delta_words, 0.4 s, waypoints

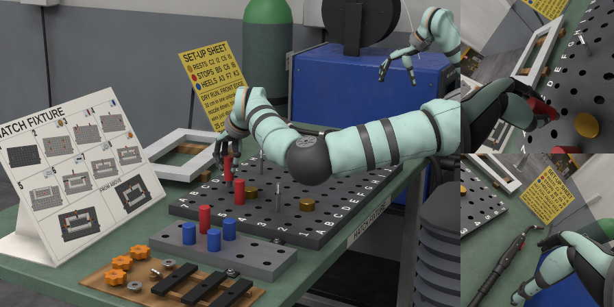R 486 434 1977, 0 100 0, -82 0 57, 81, tips 13 -10 103, 18 89 104, 3 90 105. L -3 553 1557, 0 100 0, 60 0 -80, 16, tips 13 -25 104, 19 -55 106, 3 -53 104. Base. Camera 623, 0 32 95, 100 0 0

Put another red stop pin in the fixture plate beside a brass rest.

R away 1t500500500 L right 9 down 14 away 15 tipaway 0 close 15t503483494i499515495m500502499 B500500500
